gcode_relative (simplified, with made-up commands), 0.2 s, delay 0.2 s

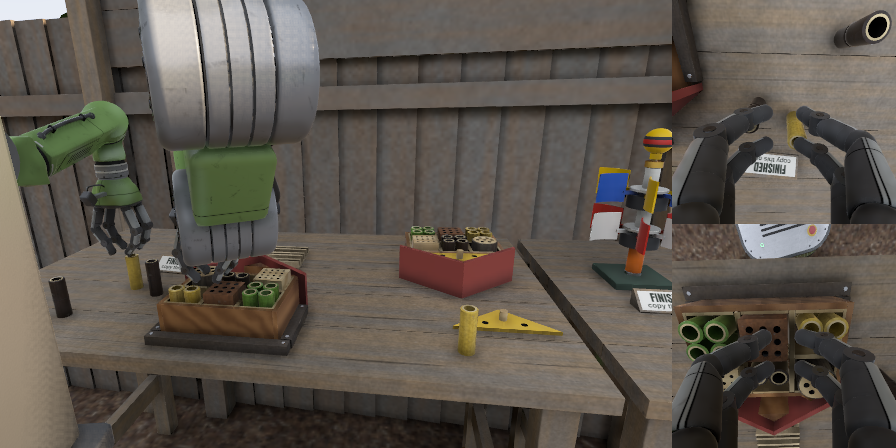R 400 -85 118, 0 1 -100, 22 98 1, 22, tips 19 -19 147, 18 19 147, -18 19 147, -18 -18 147. L 562 134 118, 0 0 -100, 22 98 0, 22, tips 18 19 147, 18 -19 147, -18 -19 146, -18 19 147. Base. Camera -292 -278 404, 96 -5 -29, -6 -100 -2

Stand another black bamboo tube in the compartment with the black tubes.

T1 G91 G1 X10.9 Y-45.4 Z-0.7 A0.0 B0.0 C0.0 S22.6
T2 G91 G1 X0.6 Y-8.4 Z-8.4 A0.0 B0.0 C0.0 S22.0
